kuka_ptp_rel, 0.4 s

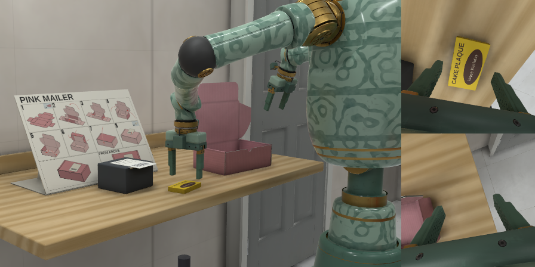R joints 85 51 -94 113 85 -88 96, 498 -235 194, 37 -3 -93, -7 -100 0, 78. L joints 57 66 -85 106 89 -79 -9, 377 352 48, 0 0 -100, -97 -25 0, 78. Torso joints 392. Base. Camera -669 1373 386, 69 -71 -15, -72 -70 1

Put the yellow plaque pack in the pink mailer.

L: PTP_REL {A1 -2.92, A2 -2.78, A3 -0.53, A4 -4.42, A5 -3.37, A6 3.99, A7 -1.88}
